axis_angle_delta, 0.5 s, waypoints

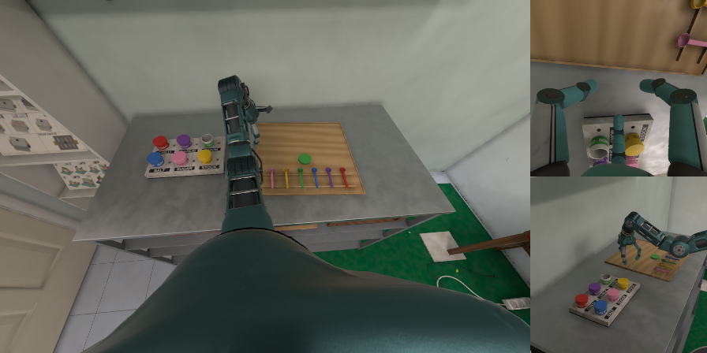R 651 -62 92, -14 0 -99, -82 56 12, 72, tips 0 -44 152, 38 22 152, -38 22 153. Base. Camera 98 -15 639, 53 -11 -84, -21 -98 0

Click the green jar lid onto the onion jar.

position: -7.9 -18.3 -1.3; rotation: -0.08 -0.15 -0.98 25.8; gripper: 7.2; thumb: 0.0 0.0 0.0; index: 0.0 0.0 0.0; middle: 0.0 0.0 0.0
base: 0.0 0.0 0.0
